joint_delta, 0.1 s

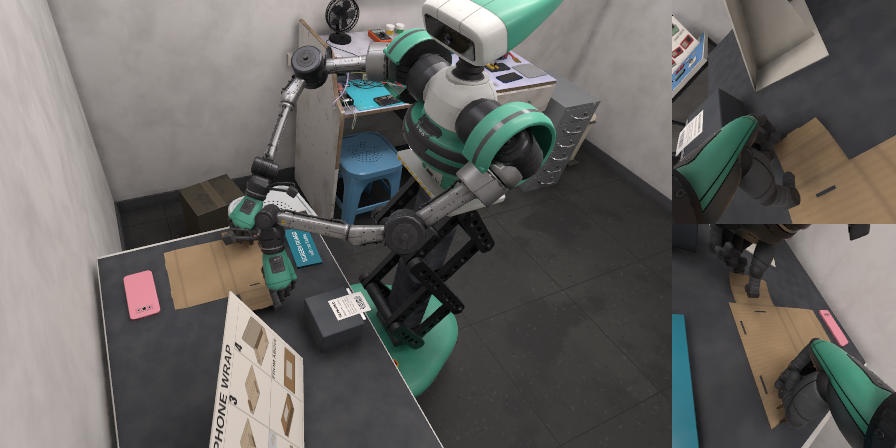R joints 81 38 -115 84 64 -21 26, 530 -110 14, 1 0 -100, 78 63 1, 0, tips 21 44 80, 18 45 123, 6 43 75, -10 41 66, -22 38 59. L joints 47 -1 -46 54 5 -105 122, 531 93 15, 1 -14 -99, -1 -99 14, 30, tips 16 -17 107, 16 -81 109, 6 -44 74, -10 -40 66, -21 -39 60. Torso joints 348. Base. Camera 748 801 995, -34 -63 -69, -91 40 9

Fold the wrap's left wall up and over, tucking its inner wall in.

R493494496489504505496500t500500500i499508502m500500500r500500500l501500500 L510486496487505496504497t500501500i500508498m500500500r500500500l500500500 B500500500
